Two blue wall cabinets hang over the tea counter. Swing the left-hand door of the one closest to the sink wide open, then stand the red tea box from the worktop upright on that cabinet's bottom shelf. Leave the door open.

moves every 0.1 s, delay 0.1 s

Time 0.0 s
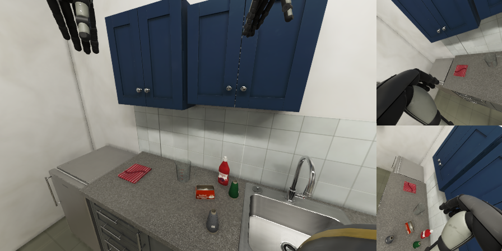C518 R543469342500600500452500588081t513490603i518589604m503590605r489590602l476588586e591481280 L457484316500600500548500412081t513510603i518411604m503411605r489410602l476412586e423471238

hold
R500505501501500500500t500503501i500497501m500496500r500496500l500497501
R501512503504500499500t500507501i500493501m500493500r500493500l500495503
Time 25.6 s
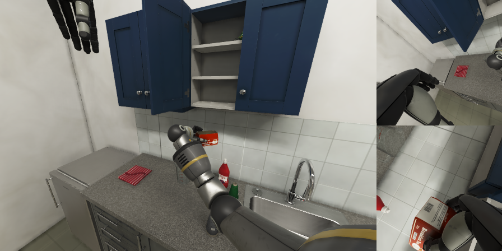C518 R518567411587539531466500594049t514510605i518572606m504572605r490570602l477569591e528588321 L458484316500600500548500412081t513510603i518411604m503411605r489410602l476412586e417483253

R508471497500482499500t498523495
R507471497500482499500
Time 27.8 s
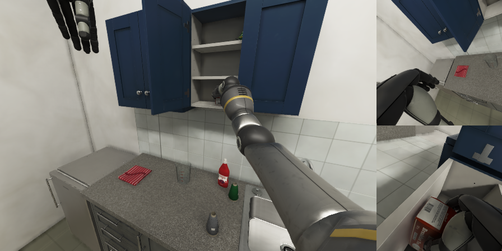C518 R549523451553535577417503556049t513510604i518572606m504572605r490570602l477569591e545540336 L457484316500600500548500412081t513510603i518411604m503411605r489410602l476412586e417483253

hold
hold
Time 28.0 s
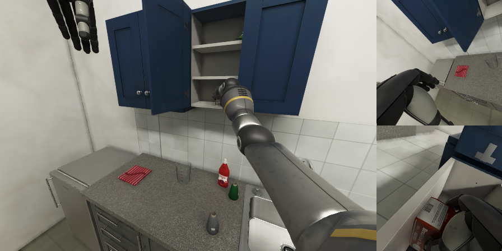C518 R549524452554535577417502556049t513510604i518572606m504572605r490570602l477569591e546540336 L458484316500600500548500412081t513510603i518411604m503411605r489410602l476412586e417483253

Rt499518497i500494500m500491498r500497500
R499502500t500506500i500498500m500497500r500499500
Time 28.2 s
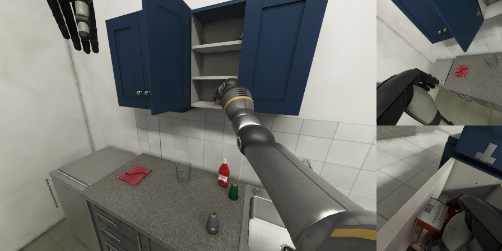C518 R549524452553535577417502556049t512510604i518572606m504572605r490570602l477569591e546540336 L458484316500600500548500412081t513510603i518411604m503411605r489410602l476412586e417483253

Rt501500500i500501500m500501500r500501500
Rt501500500l500501500
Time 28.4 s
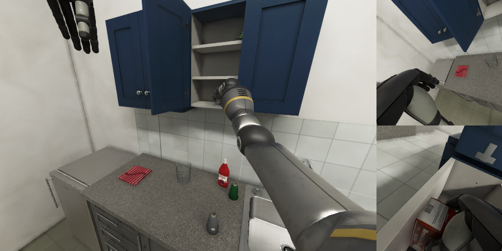C518 R549524452554535577417502556050t512509604i518572606m503572605r489570602l477569591e546540336 L458484316500600500548500412081t513510603i518411604m503411605r489410602l476412586e417483253

R500501501t501500500i500501500m500501500r500501500l500502500
Ri500501500m500501500r500502500
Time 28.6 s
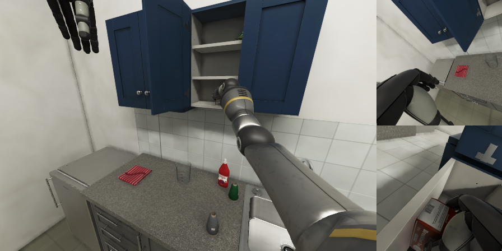C518 R549524452554535577417502556053t512508604i518573606m503573605r489571602l477569591e546540336 L458484316500600500548500412081t513510603i518411604m503411605r489410602l476412586e417483253

Rt500498500i500503500m500503500r500503500l500504500
Rt500493500i500508500m500506500r500507500l500507499
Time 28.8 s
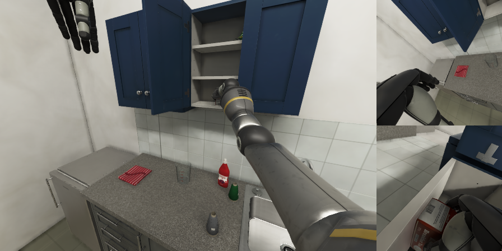C518 R549525452554535577417503556054t512507604i518574606m503574606r489571602l476571591e546540336 L458484316500600500548500412081t513510603i518411604m503411605r489410602l476412586e417483253

Rt501488500i500511500m500509500r500509500l500510497
Rt501490500i500507500r500508500l500508497
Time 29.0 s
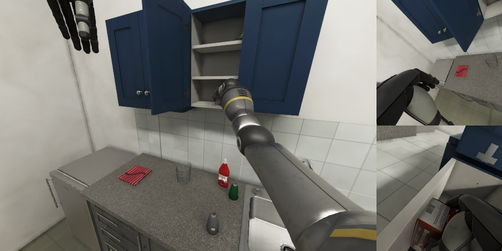C518 R549525452554535577417503556059t512505604i518577606m503576606r489574602l476575591e546540336 L458484316500600500548500412081t513510603i518411604m503411605r489410602l476412586e417483253

Rt500495500i500504500m500503500
hold
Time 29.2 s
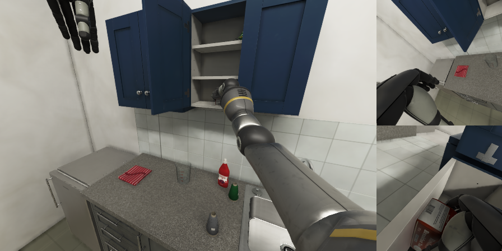C518 R549525452554535577417503556074t513497604i518585606m503582606r489581602l476581589e546540336 L457484316500600500548500412081t513510603i518411604m503411605r489410602l476412586e417483253

hold
Ri499500500
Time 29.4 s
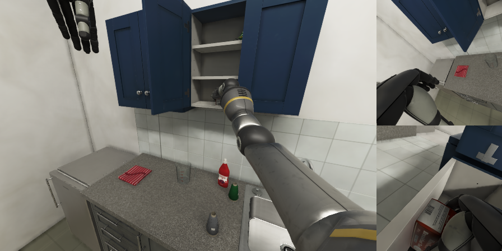C518 R549525452554535577417503556075t512496604i518585606m503582606r489582602l476582588e546540336 L457484316500600500548500412081t513510603i518411604m503411605r489410602l476412586e417483253

R500500499t500499500m500502499r500502500l501500500
R497499494i500500499
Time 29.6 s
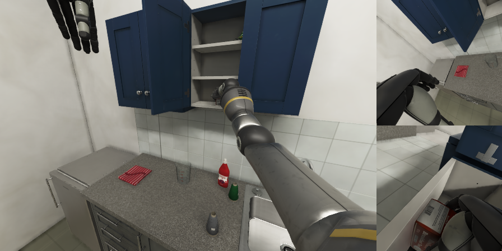C518 R549525452554535577417503556075t512496604i518584606m503582606r489582602l476582588e546540336 L458484316500600500548500412081t513510603i518411604m503411605r489410602l476412586e417483253

R493498489m500501500
R489496482
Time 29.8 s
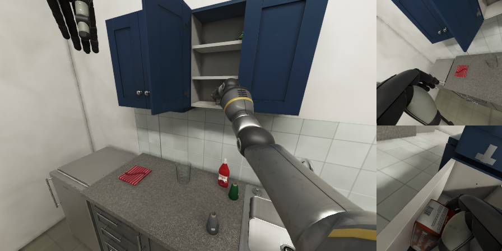C518 R548524451553535577417503556076t512495604i517584606m503584605r489584602l477583588e546542336 L458484316500600500548500412081t513510603i518411604m503411605r489410602l476412586e417483253

R485495475
R481496470
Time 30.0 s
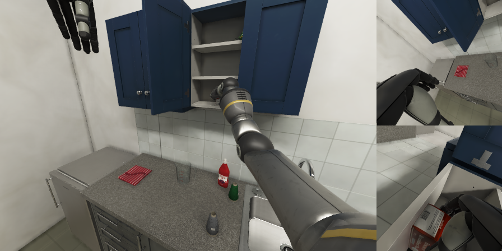C518 R546523447553535577417503556075t512495604i518581607m503584605r489584602l477582588e546547336 L457484316500600500548500412081t513510603i518411604m503411605r489410602l476412586e417483253

R479497467e496528496
R477498463e494526496
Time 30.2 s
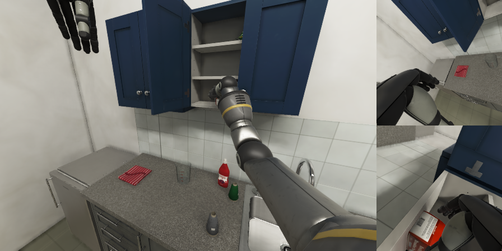C518 R542522440554535577417503556075t512495604i518581607m503584605r489584602l477582588e546554335 L457484316500600500548500412081t513510603i518411604m503411605r489410602l476412586e417483253

R476499461e495526494
R477499462
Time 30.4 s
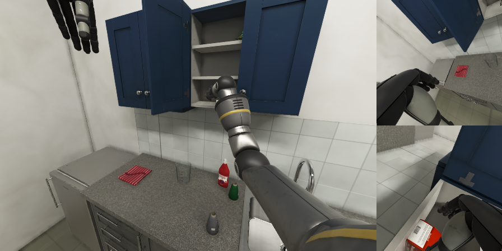C518 R537522432553535577417503556075t512495604i518581607m503584605r489584602l477582588e545560334 L458484316500600500548500412081t513510603i518411604m503411605r489410602l476412586e417483253

R478500465
R484499475
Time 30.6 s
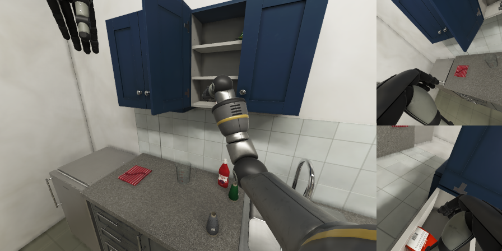C518 R532522423553535577417503556075t512495604i518581607m503584605r489584602l477582588e544565333 L457484316500600500548500412081t513510603i518411604m503411605r489410602l476412586e417483253

R491500485
R496500493
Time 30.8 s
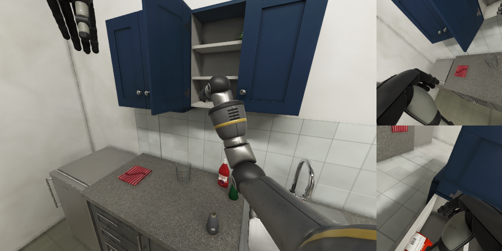C518 R528522417553535577417503556075t512495604i518581607m503584605r489584602l477582588e543567332 L457484316500600500548500412081t513510603i518411604m503411605r489410602l476412586e417483253

hold
hold
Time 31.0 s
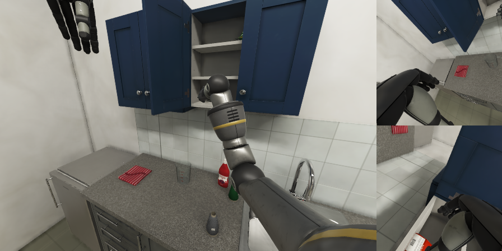C518 R527522416554535577417503556075t512495604i518581607m503584605r489584602l477582588e543568332 L458484316500600500548500412081t513510603i518411604m503411605r489410602l476412586e417483253

hold
hold
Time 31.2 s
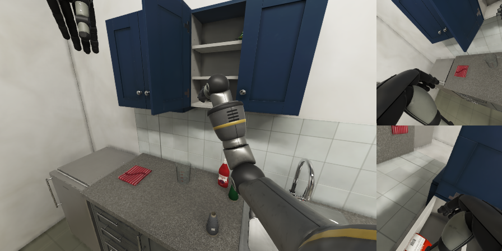C518 R527522415554535577417503556075t512495604i518581607m503584605r489584602l477582588e543568332 L458484316500600500548500412081t513510603i518411604m503411605r489410602l476412586e417483253

hold
hold
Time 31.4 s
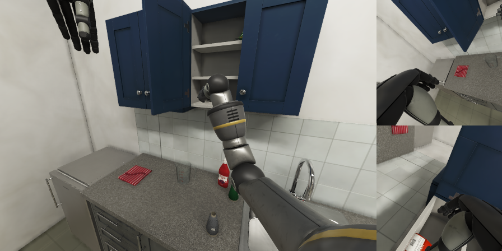C518 R527522416554535577417503556075t512495604i518581607m503584605r489584602l477582588e543568332 L458484316500600500548500412081t513510603i518411604m503411605r489410602l476412586e417483253

hold
hold
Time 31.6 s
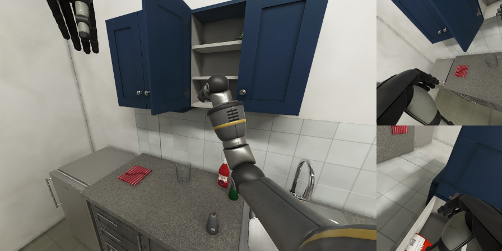C518 R527522416554535577417503556075t512495604i518581607m503584605r489584602l477582588e543568332 L458484316500600500548500412081t513510603i518411604m503411605r489410602l476412586e417483253

hold
hold
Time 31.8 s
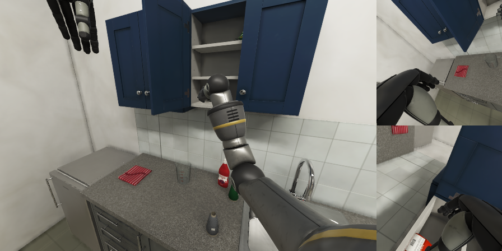C518 R527522416554535577417503556075t512495604i518581607m503584605r489584602l477582588e543568332 L457484316500600500548500412081t513510603i518411604m503411605r489410602l476412586e417483253

done
